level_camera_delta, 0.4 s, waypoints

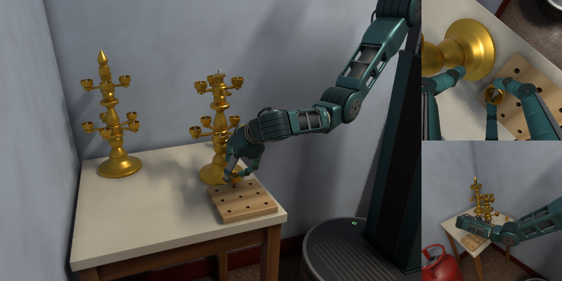R 58 470 829, -23 93 29, 35 36 -86, 55, tips 0 -56 152, 11 6 153, -33 19 153. Base. Camera 1252, -1 41 91, 100 3 0

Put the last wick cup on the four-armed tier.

R533374457501477500486t500499500i496498498m505497499 B500500500
